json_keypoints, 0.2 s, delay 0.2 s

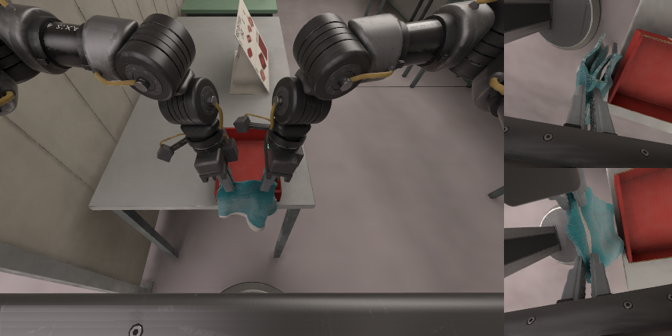R 372 -30 1017, -16 23 -96, 99 0 -16, 8. L 371 54 1017, -16 -23 -96, 99 0 -17, 8. Base. Head 0 55. Camera 113 3 1441, 58 0 -81, 0 -100 0
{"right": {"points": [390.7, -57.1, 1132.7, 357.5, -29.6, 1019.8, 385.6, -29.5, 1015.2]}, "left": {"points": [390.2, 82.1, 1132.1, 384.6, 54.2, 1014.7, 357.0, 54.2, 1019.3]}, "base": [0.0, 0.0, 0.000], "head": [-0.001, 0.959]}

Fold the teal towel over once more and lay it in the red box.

{"right": {"points": [403.4, -60.3, 1128.5, 370.0, -32.8, 1015.8, 395.5, -32.7, 1011.2]}, "left": {"points": [402.9, 80.5, 1129.1, 394.0, 53.2, 1011.9, 370.1, 53.3, 1016.3]}, "base": [80.0, 0.0, 0.001]}
